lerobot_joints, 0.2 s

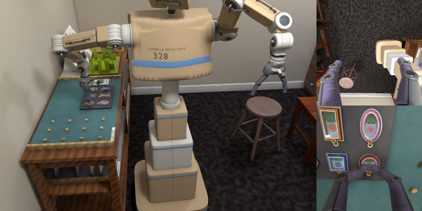R joints -46 78 -91 100 50 -14 77, -180 -496 54, 0 0 -100, 100 -5 0, 6, tips 0 -12 146, 0 11 146. L joints 141 -13 131 110 49 38 -92, 358 387 385, 0 0 -100, 0 -100 0, 126, tips 0 75 146, 0 -74 147. Torso joints 635. Base. Camera 1364 -205 1070, -81 8 -58, 11 99 -1
{"right_j1.pos": -46.0, "right_j2.pos": 78.3, "right_j3.pos": -91.4, "right_j4.pos": 99.9, "right_j5.pos": 49.6, "right_j6.pos": -14.4, "right_j7.pos": 76.9, "right_grip.pos": 5, "right_thumb_x.pos": 0.0, "right_thumb_y.pos": -12.0, "right_thumb_z.pos": 146.2, "right_index_x.pos": 0.0, "right_index_y.pos": 10.8, "right_index_z.pos": 146.3, "left_j1.pos": 141.0, "left_j2.pos": -13.4, "left_j3.pos": 130.9, "left_j4.pos": 109.7, "left_j5.pos": 49.1, "left_j6.pos": 38.2, "left_j7.pos": -92.2, "left_grip.pos": 100, "left_thumb_x.pos": 0.0, "left_thumb_y.pos": 74.5, "left_thumb_z.pos": 146.0, "left_index_x.pos": 0.0, "left_index_y.pos": -74.1, "left_index_z.pos": 146.5, "t1.pos": 635.3, "forward.pos": 0.0, "left.pos": 0.0, "turn_left.pos": 0.0}

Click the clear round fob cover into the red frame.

{"right_j1.pos": -45.1, "right_j2.pos": 77.2, "right_j3.pos": -90.7, "right_j4.pos": 98.2, "right_j5.pos": 48.0, "right_j6.pos": -14.3, "right_j7.pos": 77.7, "right_grip.pos": 5, "right_thumb_x.pos": 0.0, "right_thumb_y.pos": -11.9, "right_thumb_z.pos": 146.2, "right_index_x.pos": 0.0, "right_index_y.pos": 11.3, "right_index_z.pos": 146.5, "left_j1.pos": 141.0, "left_j2.pos": -13.5, "left_j3.pos": 130.9, "left_j4.pos": 109.7, "left_j5.pos": 49.1, "left_j6.pos": 38.1, "left_j7.pos": -92.2, "left_grip.pos": 100, "left_thumb_x.pos": 0.0, "left_thumb_y.pos": 74.5, "left_thumb_z.pos": 146.0, "left_index_x.pos": 0.0, "left_index_y.pos": -74.1, "left_index_z.pos": 146.5, "t1.pos": 635.3, "forward.pos": 0.2, "left.pos": 0.0, "turn_left.pos": 0.0}
